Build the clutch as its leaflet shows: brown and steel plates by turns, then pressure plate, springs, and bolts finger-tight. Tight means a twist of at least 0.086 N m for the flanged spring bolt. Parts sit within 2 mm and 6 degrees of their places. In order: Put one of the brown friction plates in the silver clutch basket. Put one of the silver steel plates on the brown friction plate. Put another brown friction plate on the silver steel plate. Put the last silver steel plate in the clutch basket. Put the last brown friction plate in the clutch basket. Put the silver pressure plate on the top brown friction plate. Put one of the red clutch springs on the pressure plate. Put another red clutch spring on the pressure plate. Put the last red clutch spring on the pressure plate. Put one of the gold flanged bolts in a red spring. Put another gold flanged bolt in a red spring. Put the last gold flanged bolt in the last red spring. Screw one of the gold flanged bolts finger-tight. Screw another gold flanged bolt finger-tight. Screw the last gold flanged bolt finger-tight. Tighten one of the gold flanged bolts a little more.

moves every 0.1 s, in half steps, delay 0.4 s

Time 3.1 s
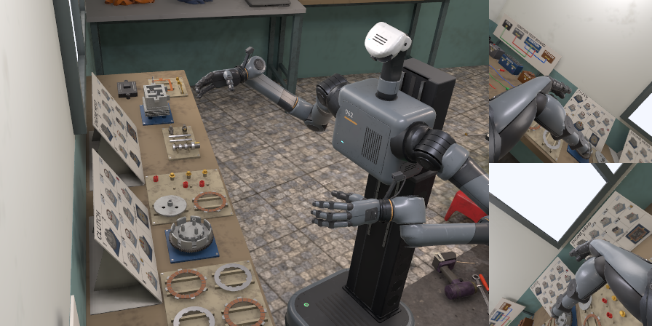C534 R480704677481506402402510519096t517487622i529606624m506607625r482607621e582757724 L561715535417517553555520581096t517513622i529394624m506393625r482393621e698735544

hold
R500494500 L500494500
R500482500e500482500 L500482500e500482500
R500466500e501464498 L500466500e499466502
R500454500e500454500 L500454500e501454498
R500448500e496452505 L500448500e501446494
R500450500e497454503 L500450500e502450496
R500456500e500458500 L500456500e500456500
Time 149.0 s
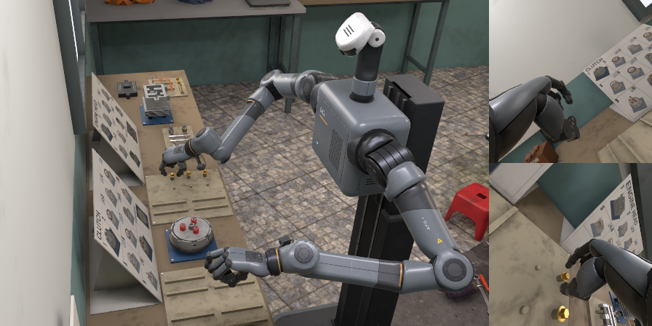C534 R443778654486594532401484504018t516522624i526570625m506543575r487540566e535711701 L490737485435576496576565504013t517474608i526433610m506456575r487460567e628723480

Rt500505500i499495500
Rt500500499i499495500
Ri499495500
Ri499494500
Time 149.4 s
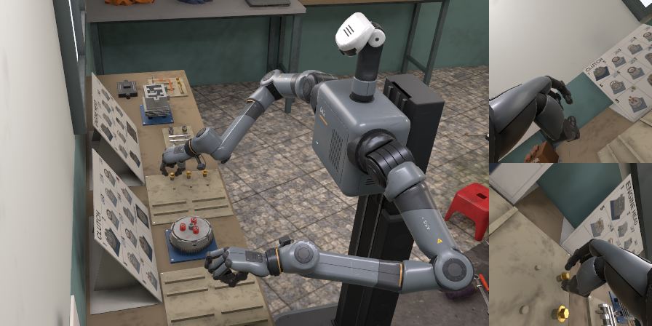C534 R443778654486594532401484504008t517530624i525565625m506543575r487540566e536711701 L490736485435576496576565504013t517474608i526433610m506456575r487460567e628723480

Rt501500500i500498499
Rt501505499i500495498m500500499
Rt501510498i499492496m500500497r500500497
Rt501512497i499490496
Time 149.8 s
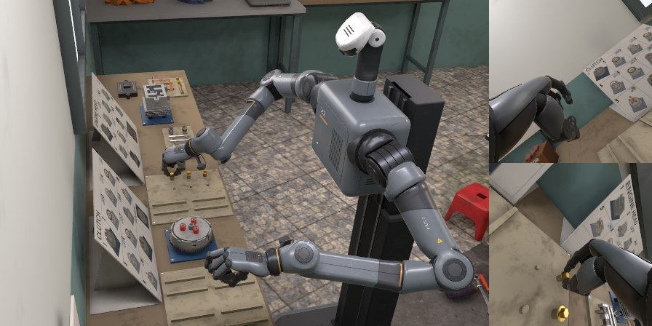C534 R443778654486594532401484504003t517532623i525559625m506543575r487540566e536711701 L490736485435576496575565504013t517474608i526433610m506456575r487460567e628723480

Ri499490496m500500497r500500497
Rt502511497i499490496m500500497r500500497
Rm500500497r500500497
Rm500500497r500500497
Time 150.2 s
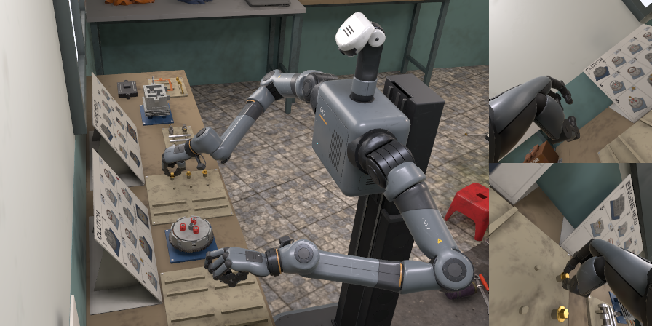C534 R443778654486594532401484504001t517533623i524556625m506543574r487540566e535711701 L490736485435576496575565504013t517474608i526433610m506456575r487460567e628723480

Rm500500497r500500497
R500494500
R500486500t503510497m500500497r500501498
R502476500
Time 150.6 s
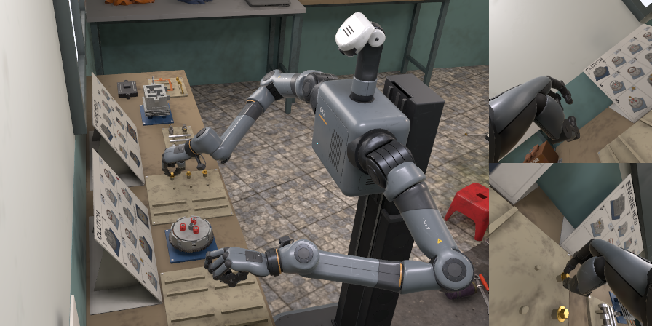C534 R443778654486594532401484504000t515534623i524556624m506544570r487540561e535711701 L490737485435576496576565504013t517474608i526433610m506456575r487460567e628723480

R502468498e497476510
R505460488500494500500m500501498r500501499
R508458475500486500500
R514460455500476500500
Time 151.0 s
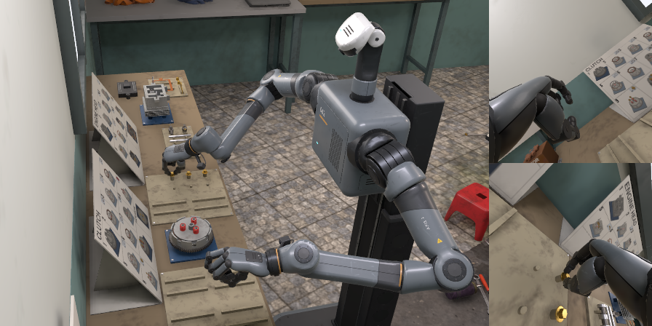C534 R443776654486594532401484504000t515534623i524556624m506544567r487541558e536710701 L490737485435576496576565504013t517474608i526433610m506456575r487460567e628723480

R522466436500466500500
R528472420500458500500
R531476408498452500500
R531476405498448500500t504511497r500501499e490486499
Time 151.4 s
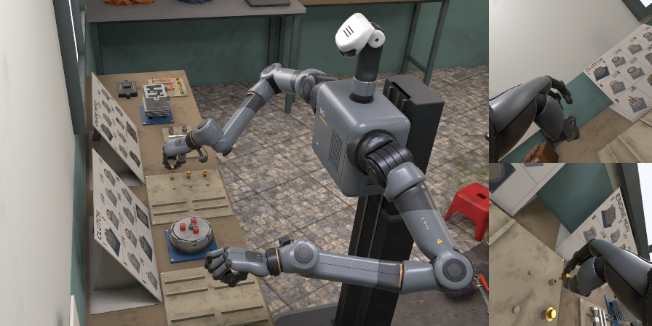C534 R444768651484594531401484499000t515534623i524556624m506544564r487542557e535705703 L490736485435576496576565504013t517474608i526433610m506456575r487460567e628723480

R533478405500448500500
R533478405500448500500
R533480405498450500500
R531482403498452500500
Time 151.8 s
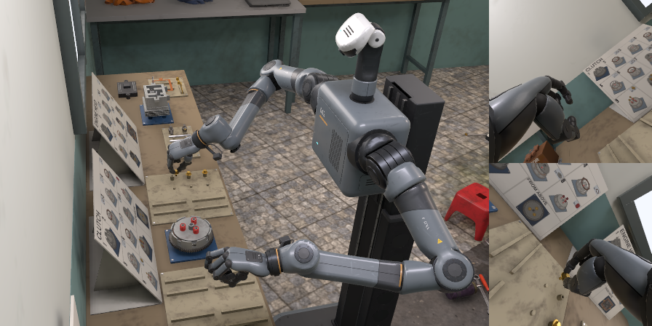C534 R450762634475594525406484469000t515534623i524556624m506545564r487542557e535703703 L490736485435576496575565504013t517474608i526433610m506456575r487460567e628723480

R534486399498452500500
R534488397498454498500
R532490397498456498500e452512459
R531492401500458500500e450510455
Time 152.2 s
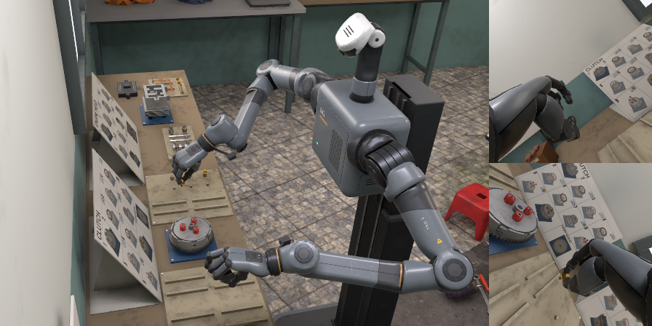C534 R456757615468593516423484439000t516534623i524556624m506545564r486543556e531702701 L490737485435576496576565504013t517474608i526433610m506456575r487460567e628723480

R531496406500462500500e454512453
R526502418498470500500e462516454
R521508432498478500500
R517512451498488500500
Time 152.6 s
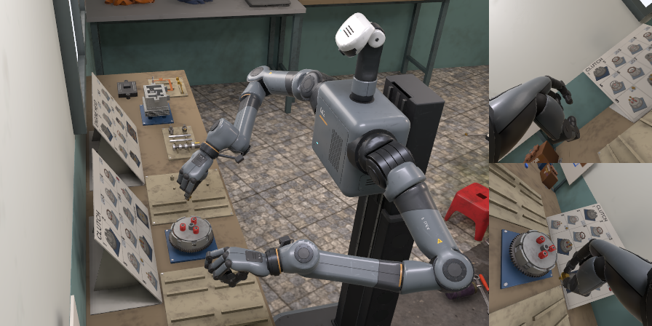C534 R464754589465594502452484414000t516534623i524556624m506545564r486543556e521706694 L490736485435576496576565504013t517474608i526433610m506456575r487460567e628723480

R511514469
R506512482500498500500
R503508490
R503502494498500500500
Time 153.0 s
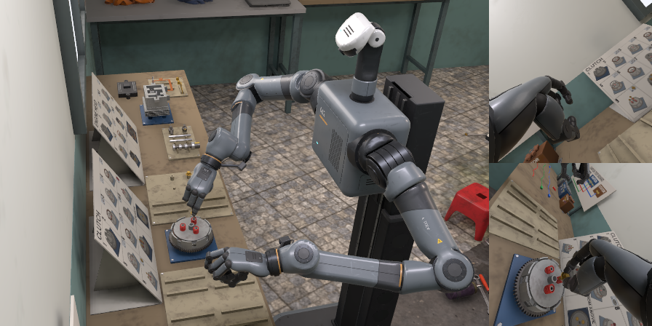C534 R469754572465594494473484405000t516534623i524556624m506545564r486543556e513709684 L490737485435576496576565504013t517474608i526433610m506456575r487460567e628723480

hold
R500500502
hold
hold
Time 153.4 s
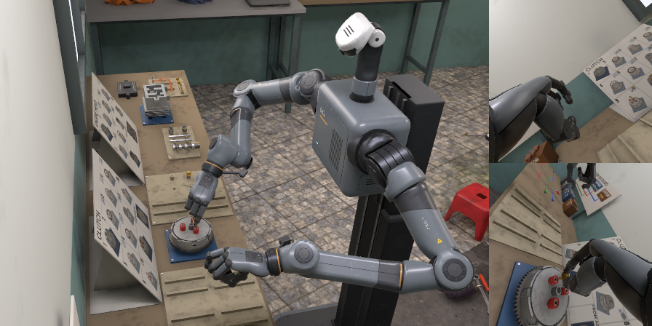C534 R471757565466594493477484404000t516534623i524556624m506545564r486543556e511712680 L490736485435576496576565504013t517474608i526433610m506456575r487460567e628723480

hold
R500502500
R502506502
R502508502
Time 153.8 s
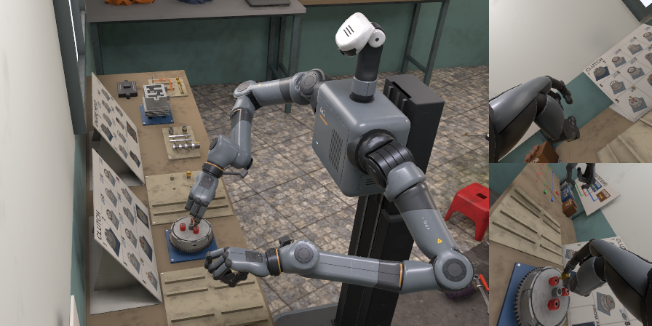C534 R471757565466594492476483404000t516534623i524556624m506545564r486543556e511713680 L490737485435576496576565504013t517474608i526433610m506456575r487460567e628723480

R500508502
R498508500
hold
R498504500
R498504500
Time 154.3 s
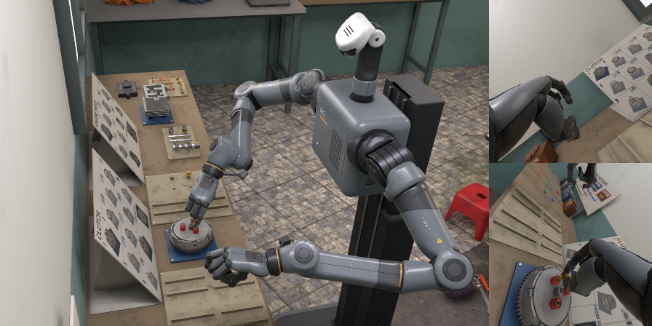C534 R471759565466594492476483404000t516534623i524556624m506545564r486543556e512713680 L490736485435576496576565504013t517474608i526433610m506456575r487460567e628723480

R500504500
R500504500
R500508500
R502510500
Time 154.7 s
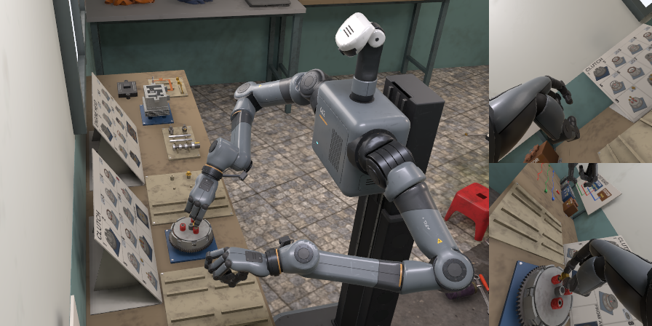C534 R471760565466594492476483404000t516534623i524556624m506545564r486543556e512714680 L490737485435576496576565504013t517474608i526433610m506456575r487460567e628723480

R502508500i499491497
hold
R500500500
hold
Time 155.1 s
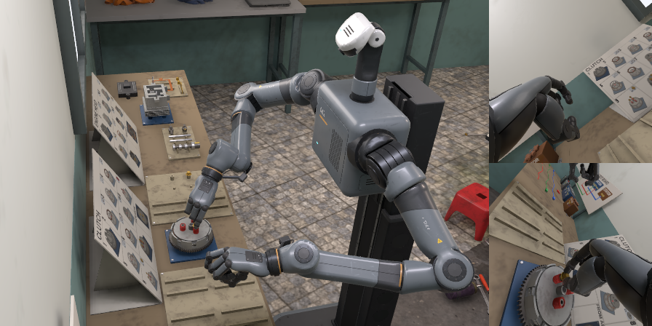C534 R471761565466594492476484404000t516534623i524556624m506545564r486543556e512715679 L490737485435576496576565504013t517474608i526433610m506456575r487460567e628723480

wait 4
R500500500500510500500
R498502498500524498500t505515495i499486494
R498502498501552492500t505516495i499485494
R496502498501578486500t505516494
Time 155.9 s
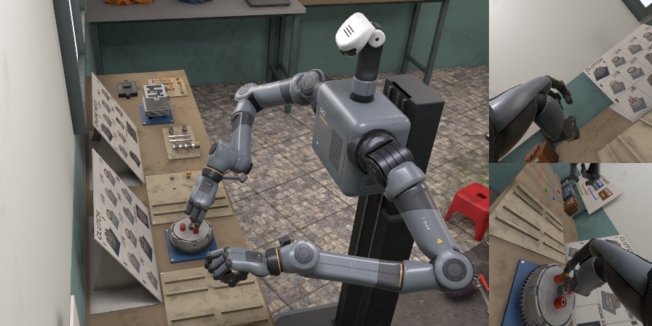C534 R471762565466594492476483404000t516535623i524556625m506545564r486543556e513715679 L490736485435576496575565504013t517474608i526433610m506456575r487460567e628723480

R494502499498590482500
R494502499494592481500e504554418
R496502502492594481500
R496502504488594483500
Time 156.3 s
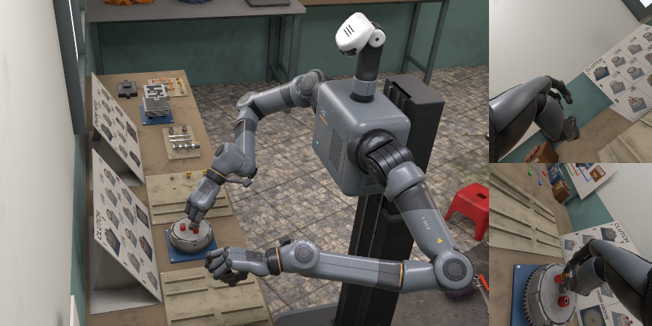C534 R471762565468595499457484411000t516535623i524556625m506545564r486543556e514722676 L490736485435576496575565504013t517474608i526433610m506456575r487460567e628723480

R496504504485592487500
R498504504485590489500e519528421
R500504504487578493500
R500504504488558497500
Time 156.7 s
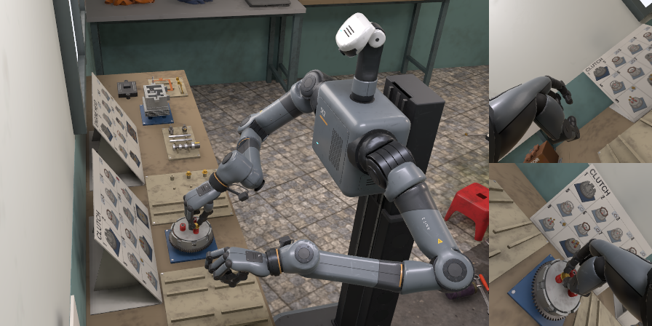C534 R471762565489599510405492469000t516534623i524556625m506545564r486543556e516734658 L490736485435576496576565504013t517474608i526433610m506456575r487460567e628723480

R500504502494532497500
R500504502498512498500
hold
hold
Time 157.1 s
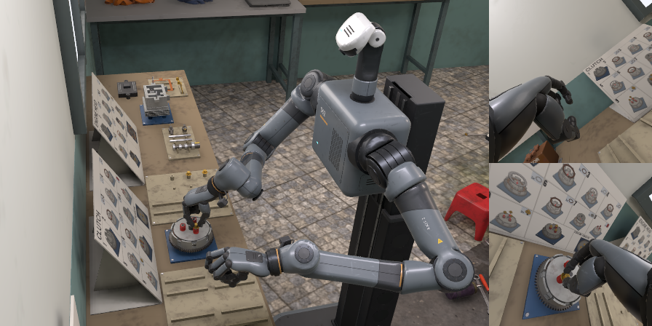C534 R472762566499600502405499530000t516534623i524555625m506545564r486543556e520741642 L490736485435576496575565504013t517474608i526433610m506456575r487460567e628723480

Rt503513496i499490496
Rt501504499i500497499
Rt500499500i500501500
Rt500499500i500501500
Rt500498500i500502500
Rt500498500i500502500
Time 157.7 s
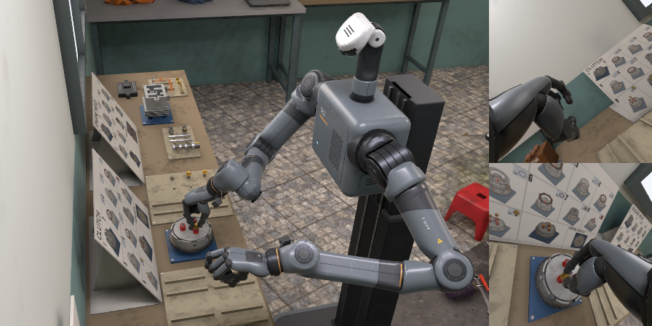C534 R472762566500600500408500539001t516533623i524556625m506545564r486543556e522742638 L490736485435576496575565504013t517474608i526433610m506456575r487460567e628723480

R500502500t501494500i501508500m500500502r500499502
Rt501493500i501511500m500499506r500499505
Rt501495500i501510500m500500506r500499505
Rt500499500i500504500m500500506r500499505
Ri500499500m500500505r500499505
Rm500500504r500499504
R500496502m500500503r500499503
